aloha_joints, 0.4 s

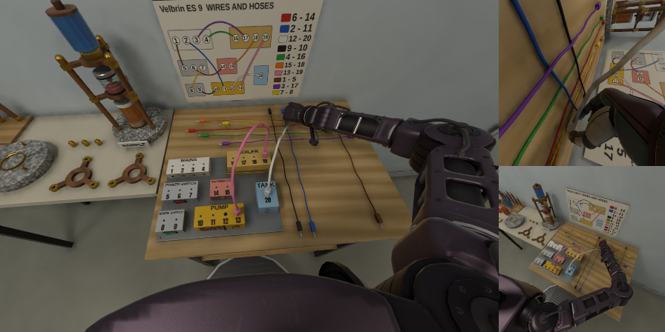R joints 75 49 -101 82 31 -15 -4, 649 -218 23, 70 -29 -66, 38 92 0, 14, tips 13 21 105, 13 58 105, 5 37 62, -9 34 55, -18 33 50. Torso joints 589. Base. Head -5 57. Camera 121 -8 517, 54 -4 -84, -8 -100 0
[1.313, 0.847, -1.766, 1.429, 0.540, -0.253, -0.076, 0.17, 0.013, 0.021, 0.105, 0.013, 0.058, 0.105, 0.005, 0.037, 0.062, -0.009, 0.034, 0.055, -0.018, 0.033, 0.050, 0.589, 0.000, 0.000, 0.000, -0.084, 0.999]

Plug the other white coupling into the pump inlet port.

[1.299, 0.841, -1.764, 1.414, 0.533, -0.238, -0.077, 0.19, 0.013, 0.021, 0.105, 0.013, 0.057, 0.106, 0.005, 0.036, 0.063, -0.008, 0.034, 0.056, -0.018, 0.033, 0.050, 0.590, 0.000, 0.000, 0.000, -0.086, 0.999]
